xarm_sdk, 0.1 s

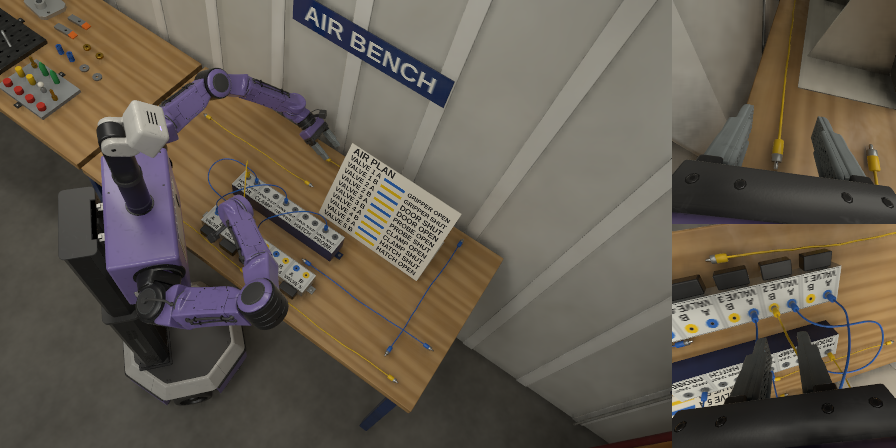R 289 40 217, 4 36 -93, -68 69 23, 30. L 670 361 66, 56 -60 -57, -73 -68 0, 64. Base. Camera 244 -744 1657, 20 44 -87, 97 -24 11
right.set_servo_cartesian([289.4, 39.7, 216.5, 165.9, 15.9, -139.2])
right.set_gripper_position(268)
left.set_servo_cartesian([669.6, 361.0, 66.5, 179.8, -55.4, -46.9])
left.set_gripper_position(576)
base.move(0.0, 0.0, 0.0)

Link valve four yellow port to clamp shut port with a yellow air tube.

right.set_servo_cartesian([289.2, 39.7, 216.3, 165.9, 15.9, -139.2])
left.set_servo_cartesian([669.2, 361.3, 63.9, 179.9, -54.8, -46.6])
